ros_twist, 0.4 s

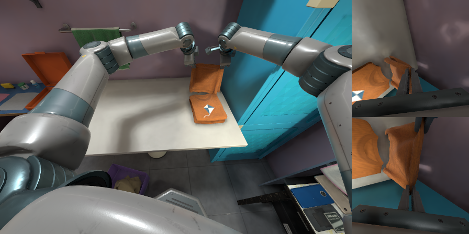R 890 -30 211, 63 -7 -78, 77 20 60, 8. L 846 137 212, 63 -12 -77, 77 20 60, 7. Base. Head 18 50. Camera 130 25 569, 61 20 -77, 31 -95 0

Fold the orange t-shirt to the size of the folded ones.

right_twist: {linear: {x: 0.026, y: 0.003, z: -0.001}, angular: {x: 0.00, y: -0.06, z: -0.02}}
right_gripper: {position: 0.006}
left_twist: {linear: {x: 0.028, y: 0.002, z: -0.002}, angular: {x: -0.01, y: -0.07, z: -0.02}}
left_gripper: {position: 0.005}
cmd_vel: {linear: {x: 0.000, y: 0.000}, angular: {z: 0.000}}
head: {pan: 0.00, tilt: 0.00}
